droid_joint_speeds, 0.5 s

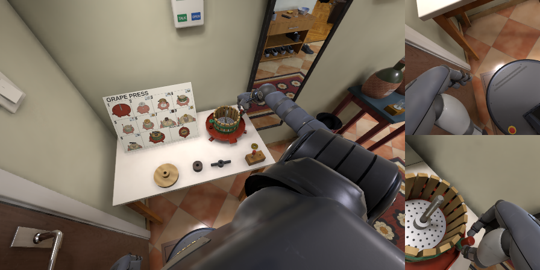R joints -8 53 13 81 53 -49 -4, 456 -625 124, 3 -4 -100, 98 -21 4, 8, tips 15 29 125, 16 60 126, 7 45 62, -10 42 56, -22 42 51. L joints -35 12 -14 132 8 -85 15, 180 129 60, -48 -8 -87, -87 13 47, 96, tips 15 12 123, 21 -106 124, 4 -106 125, -13 -107 122, -28 -104 102. Torso joints 795. Base. Head -39 53. Camera 89 -76 743, 48 -36 -80, -63 -78 -2

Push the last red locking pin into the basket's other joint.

[-0.44, -0.06, 0.39, 0.57, -0.29, -0.25, 0.55, 0.69, 0.002, -0.023, 0.000, 0.001, 0.032, -0.002, 0.000, -0.002, 0.020, 0.000, -0.001, 0.016, 0.001, -0.003, 0.011, 0.00, 0.00, 0.00, 0.00, 0.00, 0.00, 0.00, 0.00, 0.000, 0.000, 0.000, 0.000, 0.000, 0.000, 0.000, 0.000, 0.000, 0.000, 0.000, 0.000, 0.000, 0.000, 0.000, 0.000, 0.000, 0.000, 0.000, 0.00, 0.00]
